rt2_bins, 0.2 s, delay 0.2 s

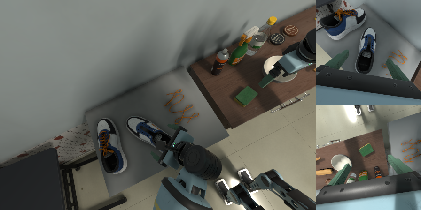R 520 -38 261, 0 0 -100, 0 100 0, 110. L 496 405 175, 53 35 -77, 57 -82 2, 110. Base. Camera 420 387 744, 35 -3 -94, -39 -92 -11

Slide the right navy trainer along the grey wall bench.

0 128 128 128 128 128 128 0 128 128 111 128 128 128 0 128 128 128
